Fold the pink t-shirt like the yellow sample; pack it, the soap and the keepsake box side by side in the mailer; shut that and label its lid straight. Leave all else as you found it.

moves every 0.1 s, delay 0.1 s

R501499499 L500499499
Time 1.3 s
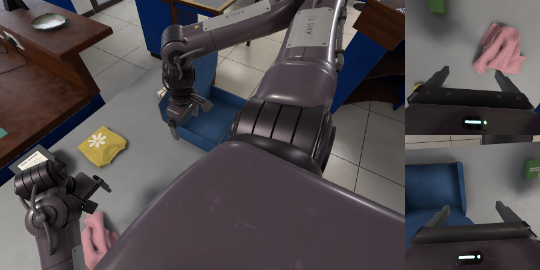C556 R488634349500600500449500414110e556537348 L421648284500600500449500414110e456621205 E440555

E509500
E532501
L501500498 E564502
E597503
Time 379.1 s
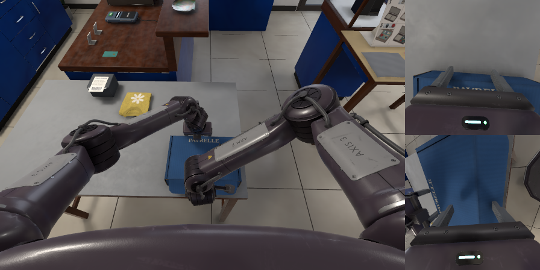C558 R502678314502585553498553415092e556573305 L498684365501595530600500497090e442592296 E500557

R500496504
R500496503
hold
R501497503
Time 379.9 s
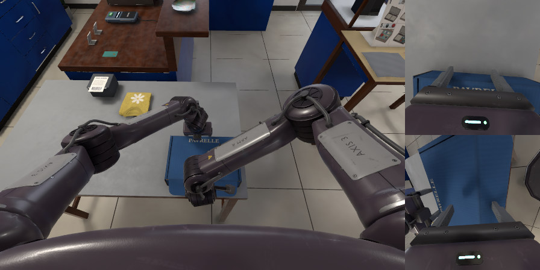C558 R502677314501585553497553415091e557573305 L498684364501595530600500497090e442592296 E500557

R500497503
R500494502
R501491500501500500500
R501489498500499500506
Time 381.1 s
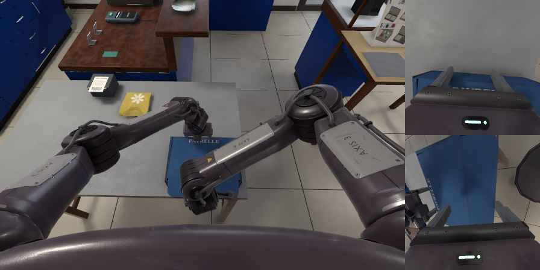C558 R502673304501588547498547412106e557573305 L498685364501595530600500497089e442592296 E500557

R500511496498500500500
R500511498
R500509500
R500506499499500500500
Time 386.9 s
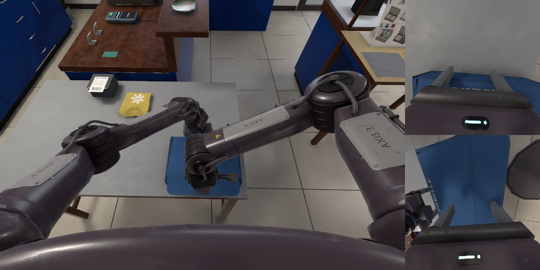C558 R502668311501594535498535406086e564566307 L498685364501595530600500497089e442592296 E500557

R500501502505500500500
R500501503505500500500
R501501504504500500500
R501501505504500500500
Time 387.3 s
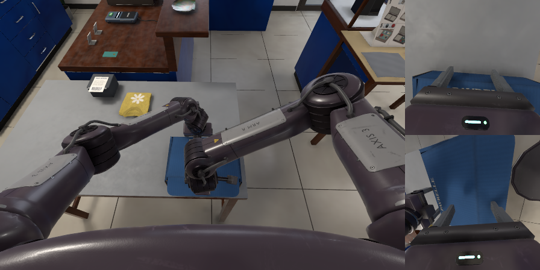C558 R502669312501591541498541409086e563567307 L498685364501595530600500497089e442592296 E500557

R500500506504500500500
R500499505503500500500e496496501
R500499503502500500500e497496501
R500499501
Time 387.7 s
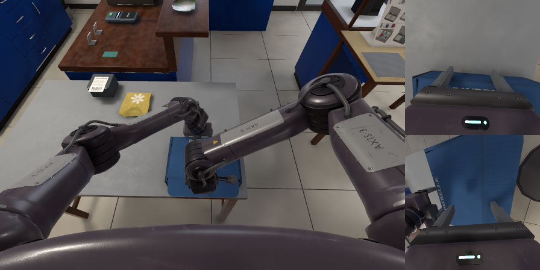C558 R503669315501589545498545411086e562567307 L498685364501595530600500497089e442592296 E500557

hold
hold
R500495497500500500500
R500490495499500500503
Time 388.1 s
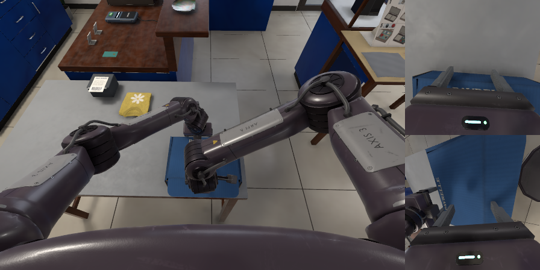C558 R503669315501589546498546411086e561567307 L498685364501595530600500497089e442592296 E500557

R501485492497500500500
R500482489495500500508
R500485487494500500500
R500490485494500500500
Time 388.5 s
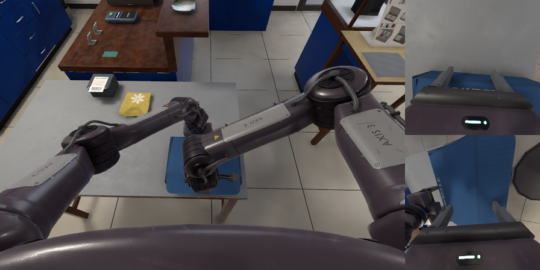C558 R503662312501591541498541409094e563564307 L498685363501596530600500497089e442592296 E500557

R500496483493500500500
R500501483492500500500
R500508487493500500500
R500513492494500500503
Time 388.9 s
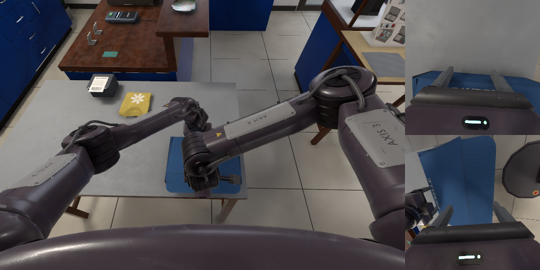C558 R503661305500595530498530405094e565564307 L498685363501596530600500497090e442592296 E500557

R500513497496500500500
R500511500497500500500
hold
R500501500
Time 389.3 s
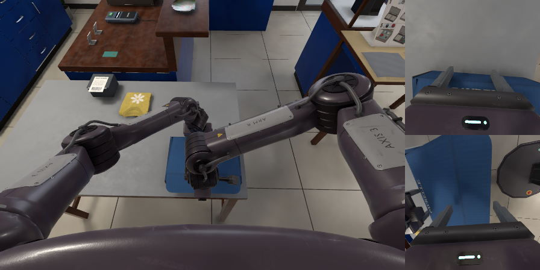C558 R503667304501597525498525403097e566567306 L498685363501596530600500497089e442592296 E500557

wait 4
R500500500
R500501502
R500502504
R500503506501500500500
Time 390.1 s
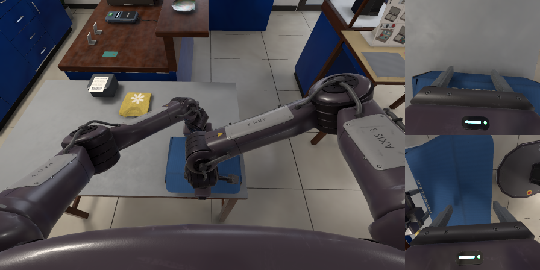C558 R502667305500597525498525403097e566567306 L498685363501595530600500497090e442592296 E500557

R501503506502500500500e500497501
R501503505503500500500
R500502504504500500500
R500501504505500500500
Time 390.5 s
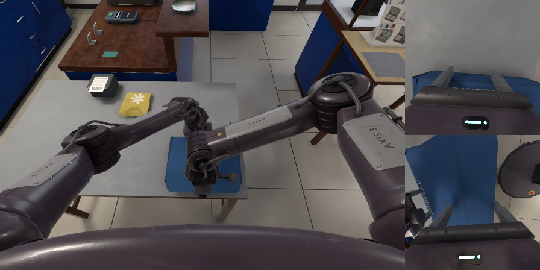C558 R503669308500596526498526404098e566567306 L498685364501595530600500498090e442592296 E500557

R500500503505500500500
R500500503505500500497
R500500504505500500500
R500500505506500500500
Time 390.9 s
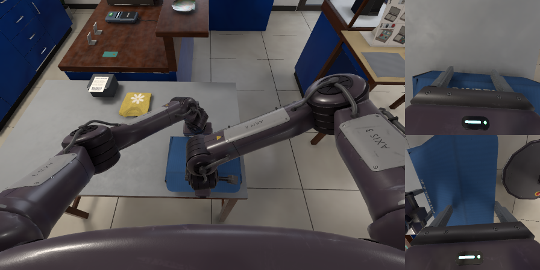C558 R503669308500595532498532405098e565568306 L498685364501595530600500498089e442592296 E500557

R500500505506500500500
R500500505506501500500
R500500505506501500500
R500500505506500500500
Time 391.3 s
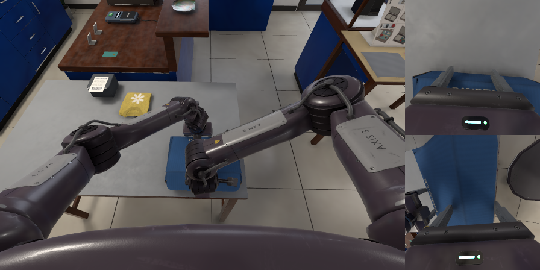C558 R503670309500593537499537407096e563569306 L498685364501595530600500498089e442592296 E500557

R500500507506500500500
R500500508506500500500
R500499507505500500500
R500499507505501500500
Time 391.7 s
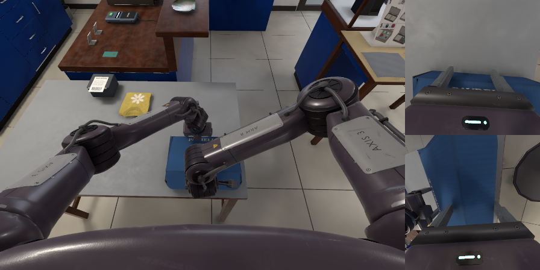C558 R503670311501590544499544410096e562569306 L498685364501595530600500498089e442592296 E500557

R500499506504501500500
R500499505503500500500
hold
hold
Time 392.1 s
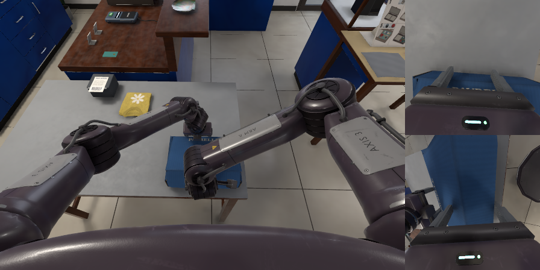C558 R503671313501588547499547412096e561570306 L498685364501595530600500498089e442592296 E500557

hold
R500499505503500500500
R501499508
R501500511503500500500
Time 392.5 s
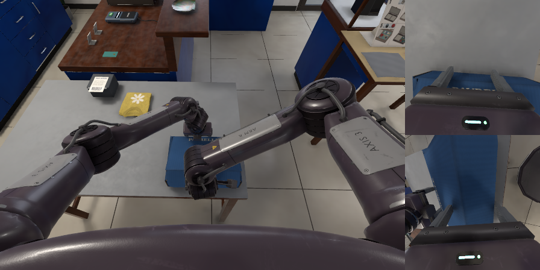C558 R503671313501588548499548412096e561570306 L498685364501595530600500498089e442592296 E500557

R501500514504500500500
R500499515
R501499516e500492502
R501499516502500500500
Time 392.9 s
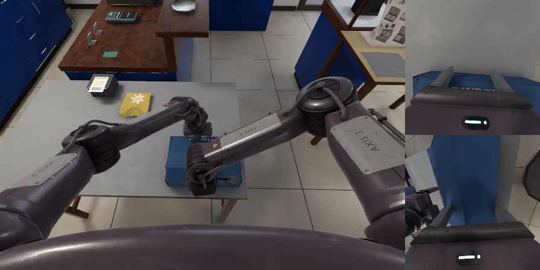C558 R503671317501586550499550414096e561569306 L498685364501595530600500498089e442592296 E500557

R500499515503500500496
R500499512
R500499509
hold
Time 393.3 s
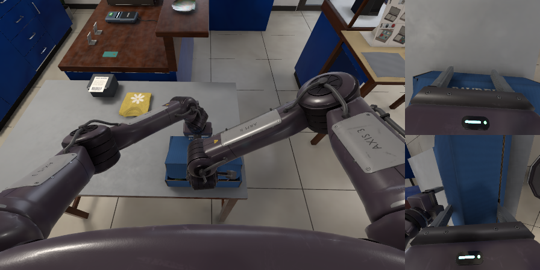C558 R503670323500585553499553416095e561567307 L498684364501595530600500498089e442592296 E500557

R501501503
hold
hold
R501500501499500500503
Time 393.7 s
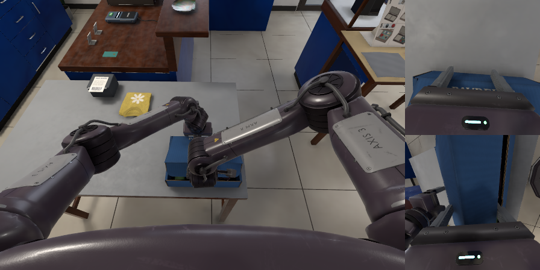C558 R503670324500584554499554416094e562567307 L498684364501595530600500498089e442592296 E500557

hold
hold
R500499498500500500500
R500499496
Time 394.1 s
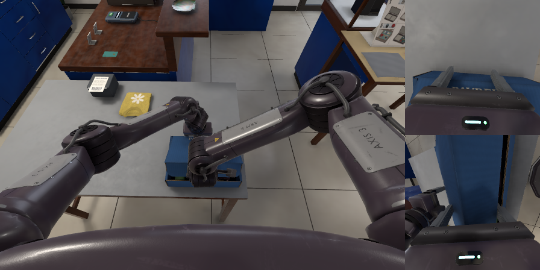C558 R503670324500585553499553415097e562567307 L498684364501595530600500498089e442592296 E500557

R500497492501500500497
R500496488
R500496485499500500500
R500497483498500500506
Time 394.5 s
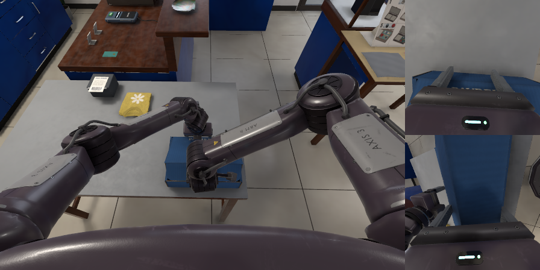C558 R503669320500584554499554416098e561568306 L498685363501595530600500497089e442592296 E500557

R500499483496500500500
R499500483494500500500e500499500
R500501486493500500500
R500501488493500500500
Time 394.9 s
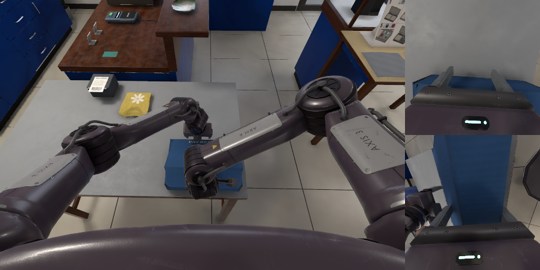C558 R503668314500586550498550414098e561569306 L498685363501596530600500497089e442592296 E500557

R500498487493500500500
R500495486493500499500
R500493487494500500500
R500491488495499500500
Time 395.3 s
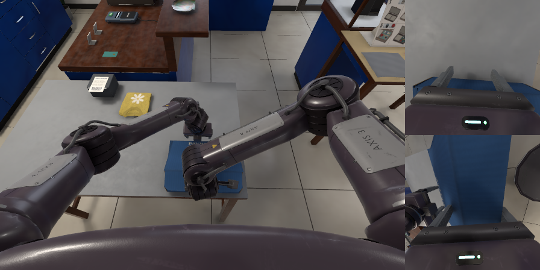C558 R503667310501590544498544410096e561569306 L498685363501596530600500497089e442592296 E500557

R500489491495500500500
R501490495496500500500
R500494498
hold
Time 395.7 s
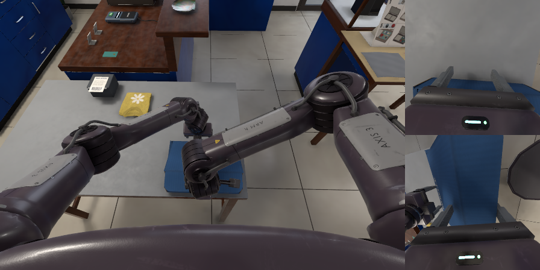C558 R503663307500592538499538408094e564567307 L498685363501595530600500497089e442592296 E500557

hold
R500498495499500500500 L500499497499500500500
R500496492498501500500 L501499496
R500492490497501500500e499490503 L503499495498500500500
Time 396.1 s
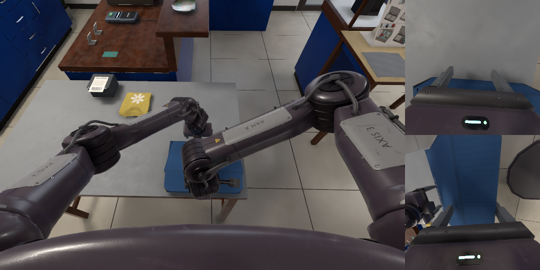C558 R503662306500593537499537407094e564566307 L498685363501596529600500497089e442592296 E500557

R500488489495500500497e496480504 L504499493497500500500
R500485490494500500500e497475504 L504499493497500500500
R500484492494500500500e500476503 L503499493497500500500
R500488497493500499500e505484502 L503499493496499500500
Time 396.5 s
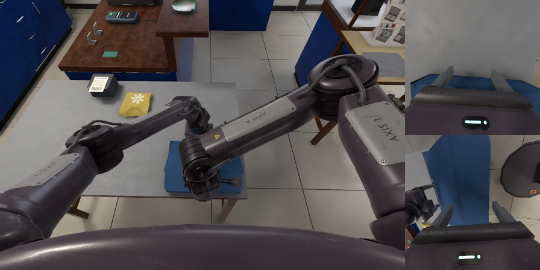C558 R503657302500595530498530405091e562559308 L499685361501597525600500497089e444592296 E500557

R500493503493500500495e510491500 L503499493496499500500
R501498508494500500500e511498499 L504499494497500500500
R501501510495500500500e509500499 L504499494497500500500
R500503509496500500500 L503499494497500500500
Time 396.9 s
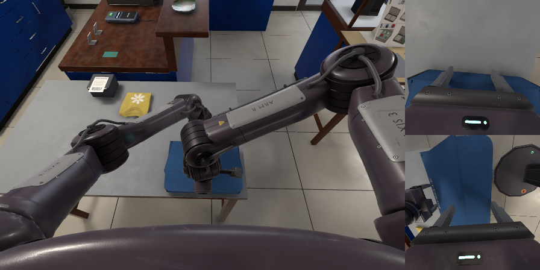C558 R503655304501598521498521402086e565555308 L501685358501598519600500498089e447591296 E500557

R500502507497500500500 L502498495
R500501503
hold
R500500499
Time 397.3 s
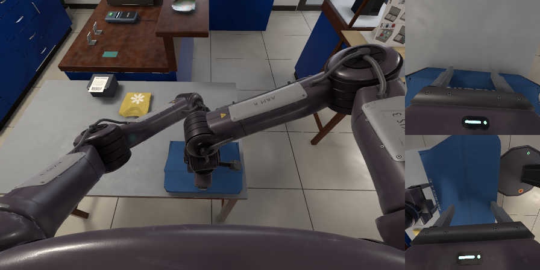C558 R503656307500599517498517401086e567555308 L502685357501598517600500498089e448591296 E500557

hold
R500500499
R500502499
R500504499499500500500
R500506499
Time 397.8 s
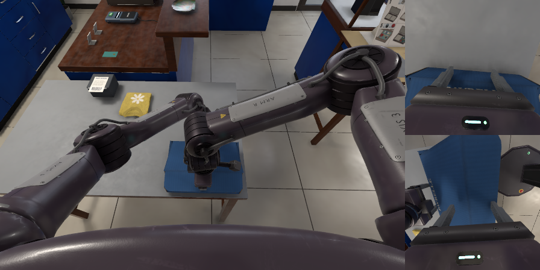C558 R503657307501599517498517401086e567555308 L502685357501598517600500498089e448591296 E500557

R500508499499500500500
R500509499
R500509500501500500500
R500509500503500500500
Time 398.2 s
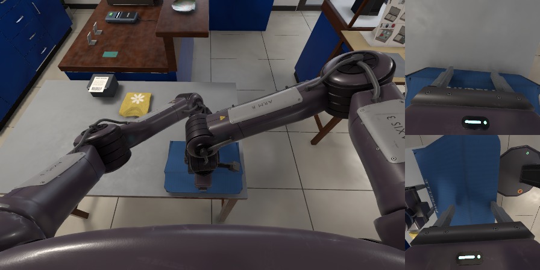C558 R503660307501599515498515401086e567557308 L502685357501598517600500498089e448591297 E500557

R500508501503500500500
R499506500503500500500
R499504501
hold
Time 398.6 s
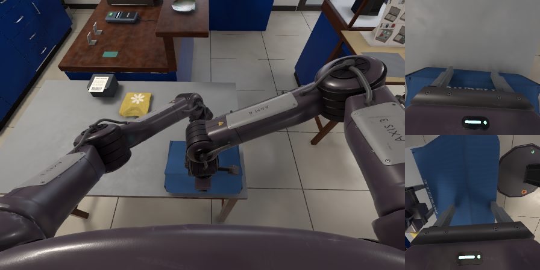C558 R503664308501598519498519402086e565559308 L502685357501598517600500498090e448591297 E500557

R500500500
R500500499501500500500
hold
hold
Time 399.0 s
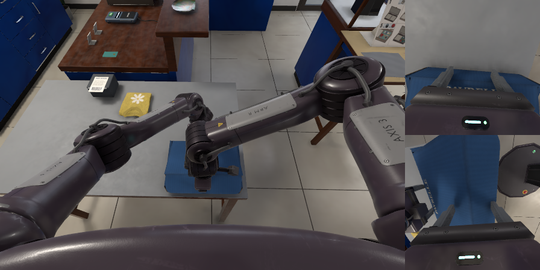C558 R503664308501598520498520402086e565560308 L502685357501598517600500498089e448591297 E500557

R500500500501500500500
R500501501502500500500
R500502501503500500500
R500503502503500500500
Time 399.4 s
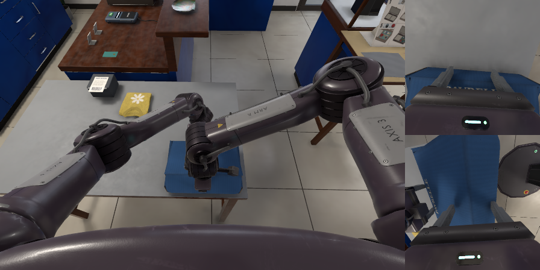C558 R503664308501598521498521402086e565560308 L502685357501598517600500498089e448591297 E500557

R500503503503500500500
R500503503504500500500
R500503503505500500500
R500502503505500500500
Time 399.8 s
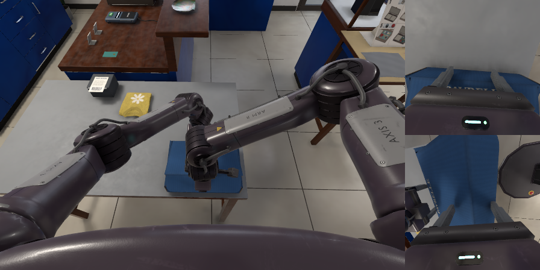C558 R503666310501597525499525403086e564561308 L502685358501598517600500498089e448591297 E500557

R500502503505500500500
R500503503505500500500
R500503504505500500500
R500502505505500500500
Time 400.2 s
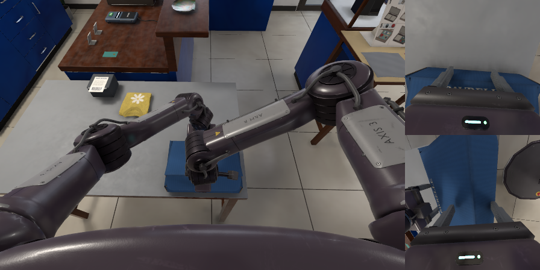C558 R503667311501595532499532405086e563562308 L502685358501598517600500498089e449591297 E500557

R500502506505500500500
R500502507505500500500
R500501508504500500500
R500501509504500500500
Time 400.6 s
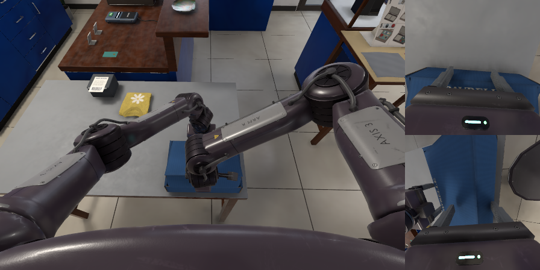C558 R503668313501593537499537407087e562563308 L502685358501598517600500498089e449591297 E500557

R500501508
R500500506502500500500e498496501
R500500504502500500500
hold
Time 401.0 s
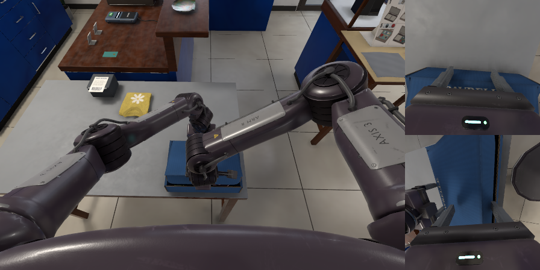C558 R503669316501592540499540408087e561562308 L502685358501598518600500498089e448591297 E500557

hold
hold
R500501501
R500503501
R500505501
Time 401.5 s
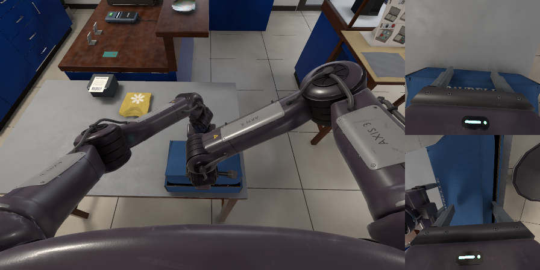C558 R503669316501592540499540408087e561562308 L502685358501598518600500498089e449591297 E500557

R500506501
R500507500
R500507500
R500505500
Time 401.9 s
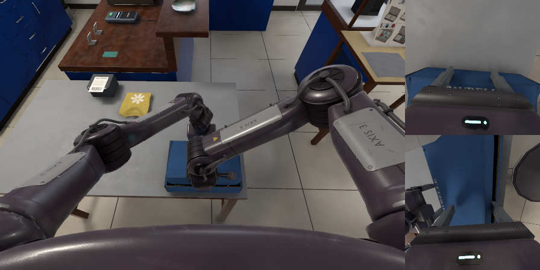C558 R503672316501592540499540408086e560564307 L502685358501598518600500498089e449591297 E500557

R500504500
hold
R500500501
hold
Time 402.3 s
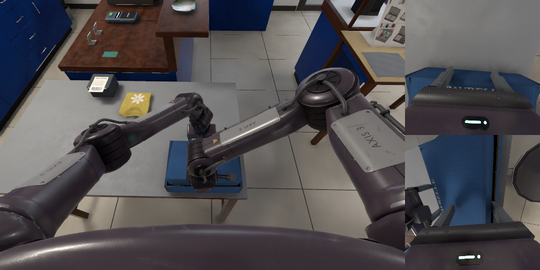C558 R503674316501592540499540408086e560565307 L502685358501598518600500498089e448591297 E500557

hold
R500499499
R500499497
R500499494
R500498491
R500497489
